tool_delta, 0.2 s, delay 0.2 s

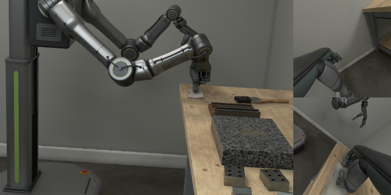R 241 541 2019, 7 100 -2, 8 1 100, 7, tips 20 38 128, 21 73 129, 8 52 88, -12 48 78, -26 46 71. L 274 491 2606, 0 100 0, -100 0 3, 114, tips 18 13 147, 25 -124 148, 5 -124 149, -15 -125 145, -33 -123 122. Camera 690, 2 28 96, 100 -6 0

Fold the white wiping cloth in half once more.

R500500502500500500494t500504501i500494501m500500500r500500500l500500500 L500500500500500500500
